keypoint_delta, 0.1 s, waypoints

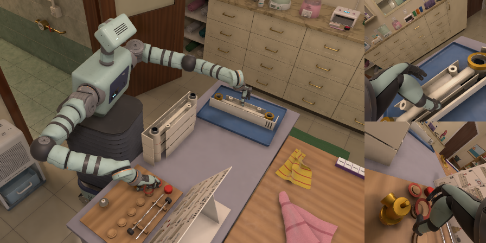R -100 1091 714, 1 100 0, 97 -1 24, 26, tips 14 13 91, 13 66 92, 5 37 54. L 386 1037 1253, 17 96 -22, -51 -10 -86, 66, tips 13 0 104, 18 -79 106, 3 -79 105. Base. Camera 1968, 3 69 72, 100 -4 0

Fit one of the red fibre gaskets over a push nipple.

R516441532515501504486501497t499508498i501491497m500501499 L500500501498500495503500502t500501500i500500500m500500500 B500500500
